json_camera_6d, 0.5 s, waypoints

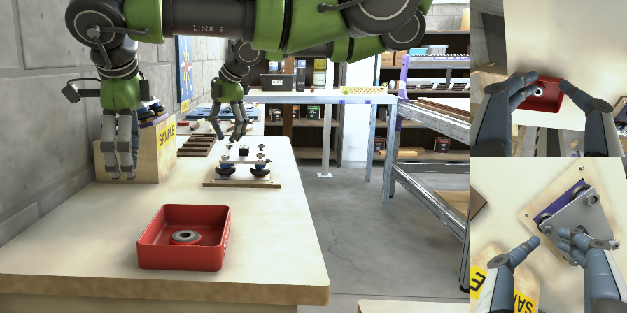R -19 -56 1057, 2 97 23, 80 13 -58, 27, tips 0 -22 146, 12 22 147, -12 22 147. L -169 14 634, 0 97 24, 0 -24 97, 32, tips 0 25 145, 12 -25 146, -12 -25 147. Base. Camera 291, 0 -97 -24
{"right": {"position": [-0.019, -0.056, 1.057], "rotation": [0.597, -0.196, 0.778, 0.802, 0.125, -0.584], "gripper": 0.027, "thumb": [0.000, -0.022, 0.146], "index": [0.012, 0.022, 0.147], "middle": [-0.012, 0.022, 0.147]}, "left": {"position": [-0.169, 0.014, 0.634], "rotation": [-1.000, 0.003, -0.002, -0.002, -0.244, 0.970], "gripper": 0.032, "thumb": [0.000, 0.025, 0.145], "index": [0.012, -0.025, 0.146], "middle": [-0.012, -0.025, 0.147]}, "base": [0.000, 0.000, 0.000]}

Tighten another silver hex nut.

{"right": {"position": [-0.020, -0.039, 1.068], "rotation": [0.293, -0.224, 0.929, 0.956, 0.067, -0.286], "gripper": 0.027, "thumb": [0.000, -0.022, 0.146], "index": [0.012, 0.022, 0.147], "middle": [-0.012, 0.022, 0.147]}, "left": {"position": [-0.170, 0.014, 0.634], "rotation": [-1.000, 0.003, -0.002, -0.002, -0.243, 0.970], "gripper": 0.032, "thumb": [0.000, 0.025, 0.145], "index": [0.012, -0.025, 0.146], "middle": [-0.012, -0.025, 0.146]}, "base": [0.000, 0.000, 0.000]}
